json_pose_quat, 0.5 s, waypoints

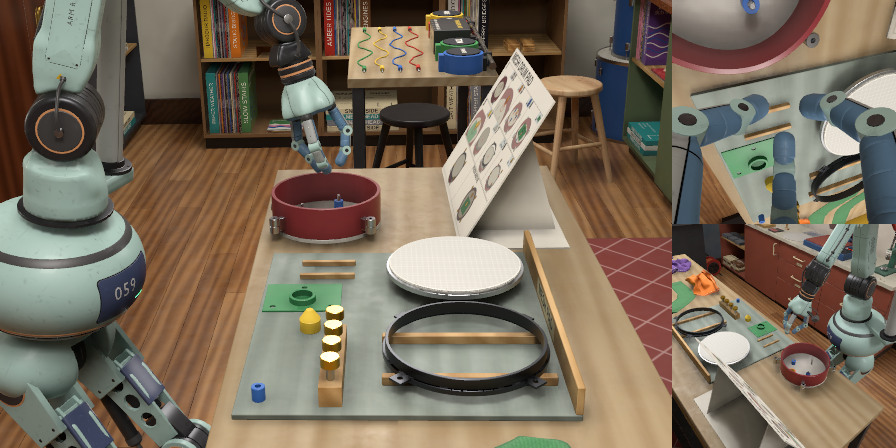R 388 147 1008, 32 -2 -95, 91 -27 31, 27, tips 0 -21 146, 19 11 147, -18 11 147. Base. Camera 995 -1306 1538, -35 86 -38, 93 37 -3
{"arm": {"position": [0.388, 0.147, 1.008], "rotation": [0.106, 0.789, 0.593, 0.121], "gripper": 0.027, "thumb": [0.000, -0.021, 0.146], "index": [0.019, 0.011, 0.147], "middle": [-0.018, 0.011, 0.147]}, "base": [0.000, 0.000, 0.000]}

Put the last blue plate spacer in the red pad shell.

{"arm": {"position": [0.425, -0.034, 1.040], "rotation": [0.217, 0.666, 0.698, 0.149], "gripper": 0.026, "index": [0.018, 0.011, 0.147], "middle": [-0.019, 0.012, 0.147]}}
